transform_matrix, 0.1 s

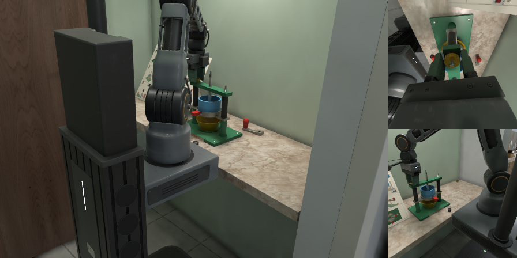R 400 264 213, 1 0 -100, 99 10 1, 36. Base. Camera -517 -776 591, 60 69 -40, 76 -65 2
matrix: -0.102 0.995 0.008 0.400 0.995 0.102 -0.005 0.264 -0.005 0.007 -1.000 0.213; gripper: 0.036
base: 0.000 0.000 0.000

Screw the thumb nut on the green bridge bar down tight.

matrix: -0.099 0.995 0.008 0.400 0.995 0.099 -0.004 0.264 -0.005 0.007 -1.000 0.212; gripper: 0.046
